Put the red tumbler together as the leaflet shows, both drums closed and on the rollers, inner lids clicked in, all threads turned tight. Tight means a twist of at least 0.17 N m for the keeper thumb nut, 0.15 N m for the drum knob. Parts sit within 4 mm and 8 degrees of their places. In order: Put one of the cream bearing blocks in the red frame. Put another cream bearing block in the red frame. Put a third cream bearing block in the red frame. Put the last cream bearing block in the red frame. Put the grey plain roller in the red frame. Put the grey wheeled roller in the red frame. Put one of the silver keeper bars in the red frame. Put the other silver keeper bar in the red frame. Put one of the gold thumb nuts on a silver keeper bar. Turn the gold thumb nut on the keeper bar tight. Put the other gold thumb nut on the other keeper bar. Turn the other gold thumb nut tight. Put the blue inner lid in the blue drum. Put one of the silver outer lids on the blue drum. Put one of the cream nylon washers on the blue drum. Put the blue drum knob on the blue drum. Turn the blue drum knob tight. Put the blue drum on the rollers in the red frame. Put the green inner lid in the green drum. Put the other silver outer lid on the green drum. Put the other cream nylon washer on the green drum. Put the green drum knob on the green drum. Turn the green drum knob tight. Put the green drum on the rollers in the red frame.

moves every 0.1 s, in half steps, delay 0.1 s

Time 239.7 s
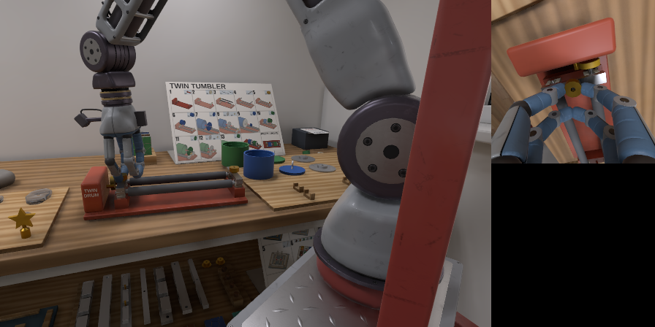C516 R438556405507600500494500600017t519484646i518517646m482504642r482493643e499433371

R499500496500528500500m500488494r500512494
R500500492500554500500t500517493i500475489m500489494
R498500490500562500500i500476489r500511494
R497500492500556500500m500490495
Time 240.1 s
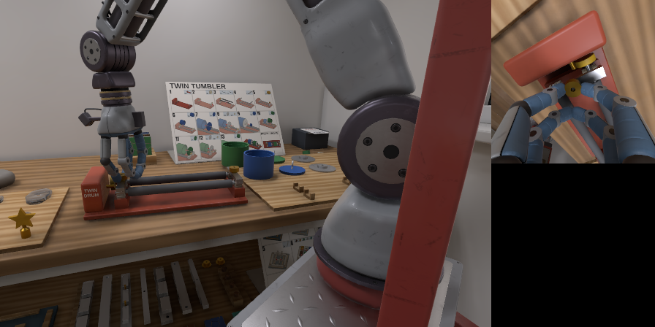C516 R438556404507600498521500598017t519484646i518517646m482504642r482493643e499433371

R499500496500534500500
hold
hold
R499500496500528500500i500477490r500510495
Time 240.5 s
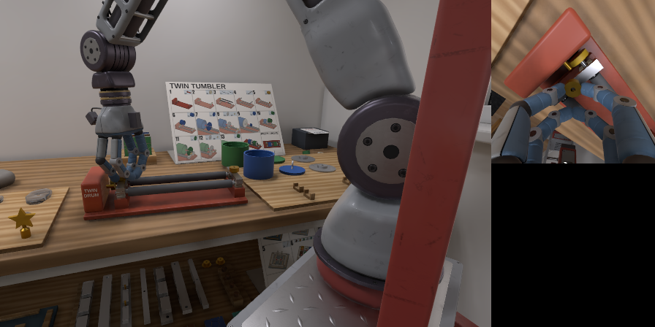C516 R438556403507600497541500591017t519484646i518517646m482504642r482493643e499433371

R496500493500556500500
R494500492500562500500
R494500494501554499500t500516493
R496500496501534499500
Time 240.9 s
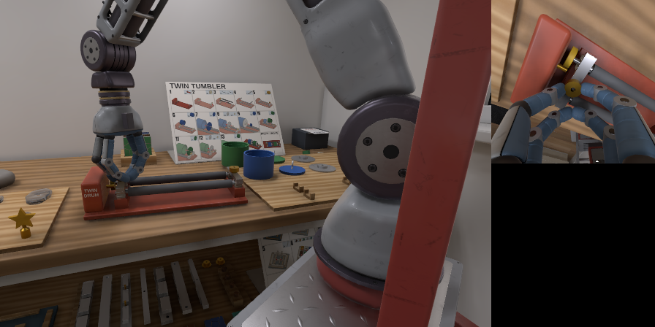C516 R437556402505600495571500571017t518484646i518517646m482504642r482493643e499433371

R499500499
Rr500511495
hold
R500500500500504500500
R497500497500522500500
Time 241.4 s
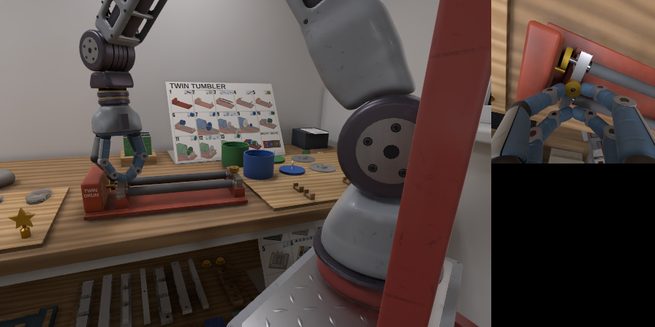C516 R437556401505600495577500563017t518484646i518517646m482504642r482493643e498433371

R496500496500540500500
R494500497500546500500
R494500497500540500500
R497500497500524500500
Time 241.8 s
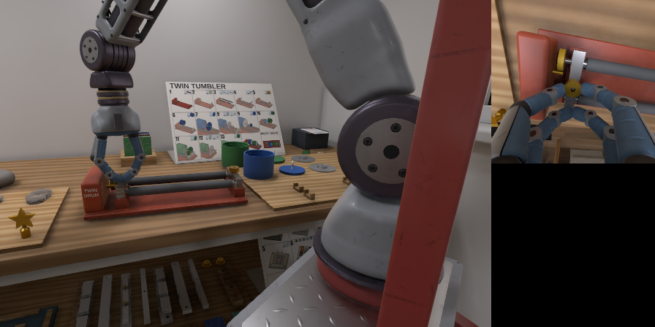C516 R436556401503600493590500543017t518484646i518517646m482504642r482493643e498433371

R499500499500510500500
hold
hold
Rt500513495i499482493m500493496r500508496
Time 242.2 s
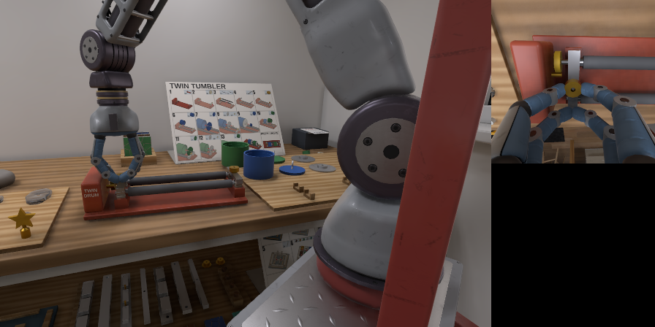C516 R435556401503600493594500533017t518484646i518517646m482504642r482493643e498434371

R500500500500496500500t500504499i500494498m500497499r500503499
R503500500500484500500t500499500i500501500m500501500r500499500
R504500501500470500500
R507500504500452500500t500499500r500499500
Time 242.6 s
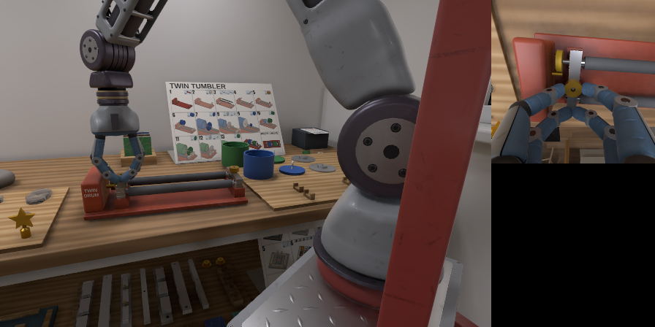C516 R435556401503600493591500541021t518482647i518519647m482506643r482492643e498433371

R509500506500434500500i500500499m500501500
R509500508500420500500t500497500i500502500m500503500r500498500
R509500511500412500500t500495499i500505499m500509501r500492501
R506500514500406500500t500495500i500505500m500512503r500490503
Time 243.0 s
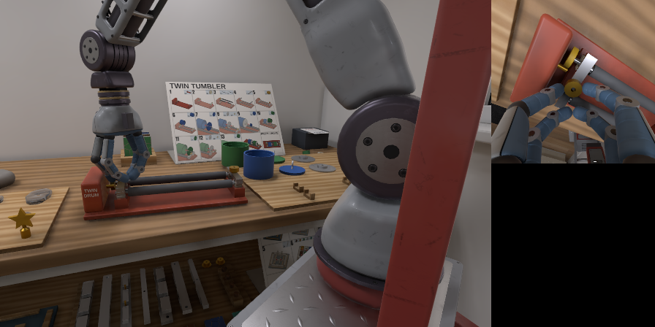C516 R437556402506600496559500581025t518480647i518521647m482508643r482490643e498433371

R503500514500408500500t500498500i500503500m500512503r500490503
R502500510500424500500i500499500r500493502
R502500507499444501500i500498500m500505501
R500500506500468500500m500503501
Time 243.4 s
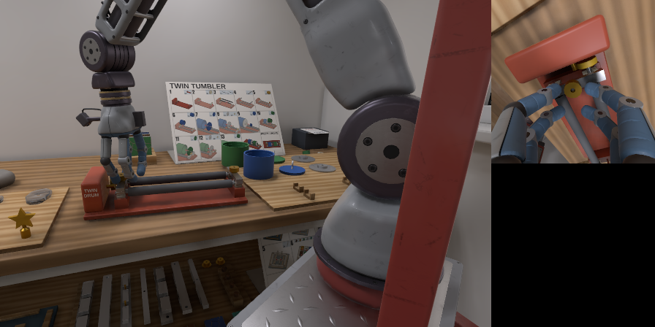C516 R438556405507600500502500600031t518477647i518524646m482520646r482479646e498433371

R500500503
Rr500499500
hold
Rt500502500i500499500m500499500r500501500
Rt500505500i500496500m500496500r500504500
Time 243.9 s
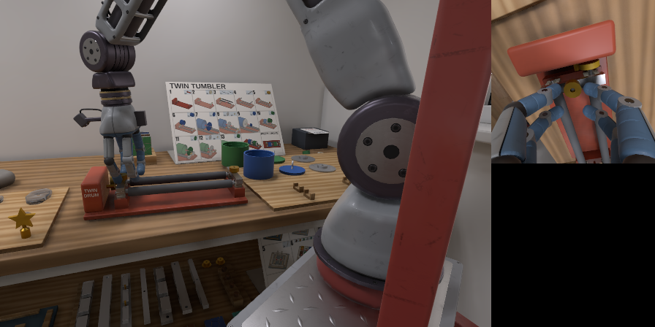C516 R438556405507600501492500600030t518477647i518522646m482522646r482478646e498433371

R501500499
R501500499500502500500t500505500i500496500m500496500r500504500
R500500500500504500500t501500500i500501500m500496500r500504500
R501500499500510500500t500501500i500498500m500499500r500501500
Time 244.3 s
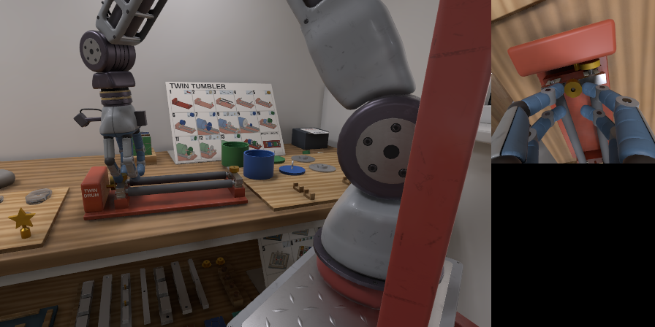C516 R438556405507600501493500600023t518481647i518520647m482518646r482482646e499433371

R500500497500518500500t500512495i500484494m500486494r500514494
R500500497500528500500t500522490i500469486m500473486r500527486
R500500494500534500500t500528485i500462478m500466479r500534479
R500500494500534500500m500476486r500524486
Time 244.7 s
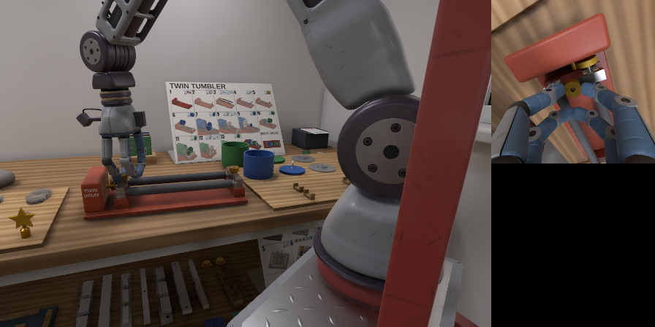C516 R438556405507600500510500600018t518483646i518517646m482505641r482495641e499433371

R499500496500530500500t500528486i500463479m500476486r500524486
R499498499500518500500
Rm500476485
hold
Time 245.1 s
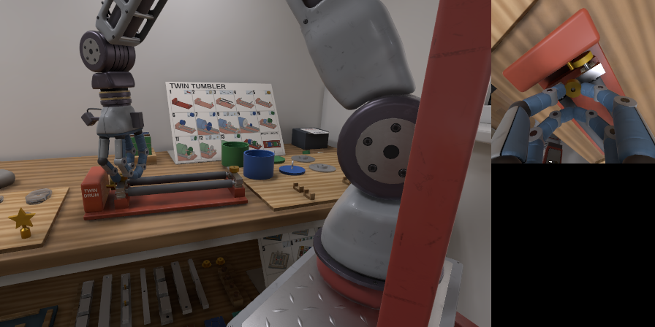C516 R438556404507600498527500596017t518484646i518517646m482505642r482495641e498433371

Rt501526487i500464480m500477486r500523486
R500498500500506500500t501525488i500465481m500478487r500522487
R499498496500530500500
R496500493500554500500i499466482r500521488
R494500492501562501500t501524488i499467482m500479488
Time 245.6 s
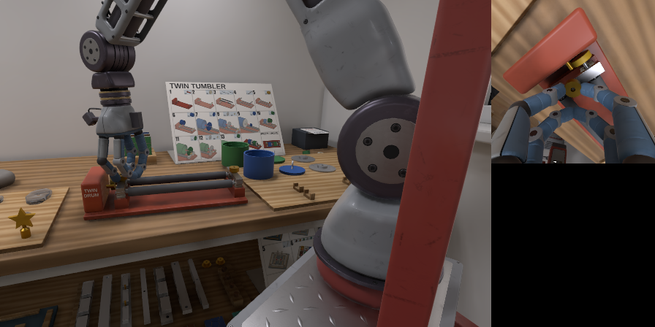C516 R438556403507600497536500593017t518484646i518517646m482505642r482495642e498433371

R496500493501556501500m500480488r500520488
R499500496500534500500t501523489i499468483r500520489
Rm500480489r500519489
hold
